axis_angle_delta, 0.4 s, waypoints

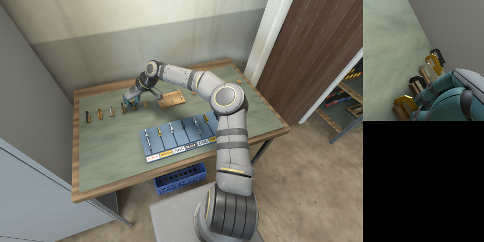R 599 160 40, 27 7 -96, -1 100 7, 0, tips 13 34 105, 20 45 105, 6 45 105. Base. Camera 11 134 623, 58 -20 -79, -32 -95 0

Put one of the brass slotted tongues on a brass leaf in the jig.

position: -1.2 -1.3 3.7; thumb: 0.1 1.1 -0.4; index: -0.1 -0.3 -0.1; middle: -0.1 -0.3 -0.2
base: 0.0 0.0 0.0
